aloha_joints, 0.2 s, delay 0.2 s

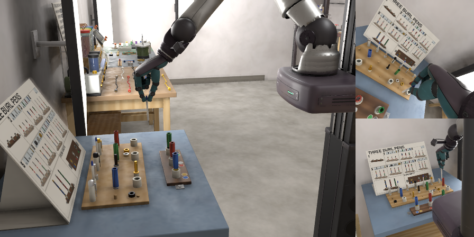R joints 49 42 48 111 81 -15 -111, 569 -53 199, 4 0 -100, 100 7 4, 0, tips 15 39 125, 16 56 126, 6 44 68, -10 41 61, -21 40 55. Torso joints 819. Base. Camera 542 1093 514, -6 -95 -32, -100 7 -1
[0.858, 0.738, 0.839, 1.944, 1.422, -0.261, -1.937, 0.00, 0.015, 0.039, 0.125, 0.016, 0.056, 0.126, 0.006, 0.044, 0.068, -0.010, 0.041, 0.061, -0.021, 0.040, 0.055, 0.819, 0.000, 0.000, 0.000]

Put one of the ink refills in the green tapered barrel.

[0.988, 0.774, 0.979, 2.160, 1.014, -0.397, -1.559, 0.00, 0.015, 0.045, 0.123, 0.017, 0.050, 0.124, 0.006, 0.044, 0.068, -0.010, 0.041, 0.061, -0.021, 0.040, 0.055, 0.819, 0.000, 0.000, 0.000]
